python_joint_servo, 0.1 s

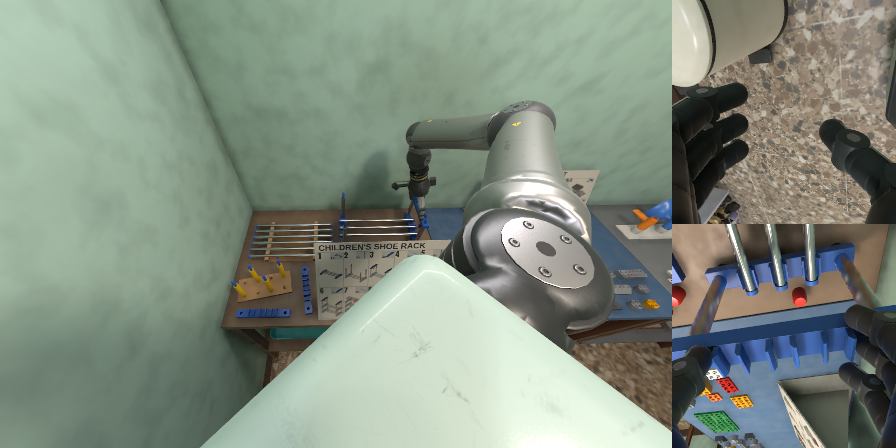R joints 92 76 -126 69 -68 -1 130, 352 -712 957, -19 -21 -96, 71 -71 2, 101, tips 0 -61 144, 23 49 147, 0 58 146, -23 48 147. L joints -7 12 -123 26 -12 -21 -108, -193 316 524, -32 25 -91, 50 -77 -39, 50, tips 0 34 145, 23 -33 147, 0 -33 147, -23 -33 147. Torso joints 895. Base. Head -41 52. Camera 108 -52 1616, 47 -41 -78, -66 -75 0
right.servo_j([1.600, 1.330, -2.194, 1.199, -1.185, -0.019, 2.272])
right.gripper.move(0.101)
right.move_thumb(0.000, -0.061, 0.144)
right.move_index(0.023, 0.049, 0.147)
right.move_middle(0.000, 0.058, 0.146)
right.move_ring(-0.023, 0.048, 0.147)
left.servo_j([-0.128, 0.210, -2.152, 0.449, -0.215, -0.370, -1.878])
left.gripper.move(0.050)
left.move_thumb(0.000, 0.034, 0.145)
left.move_index(0.023, -0.033, 0.147)
left.move_middle(0.000, -0.033, 0.147)
left.move_ring(-0.023, -0.033, 0.147)
torso.move(0.895)
base.move(0.000, 0.000, 0.000)
head.move(-0.722, 0.901)

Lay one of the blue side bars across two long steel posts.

right.servo_j([1.595, 1.320, -2.194, 1.183, -1.181, -0.012, 2.268])
right.gripper.move(0.102)
right.move_thumb(0.000, -0.061, 0.145)
right.move_index(0.023, 0.051, 0.147)
right.move_middle(0.000, 0.059, 0.146)
right.move_ring(-0.023, 0.050, 0.147)
left.servo_j([-0.127, 0.211, -2.152, 0.452, -0.216, -0.371, -1.877])
left.move_thumb(0.000, 0.035, 0.145)
head.move(-0.721, 0.900)
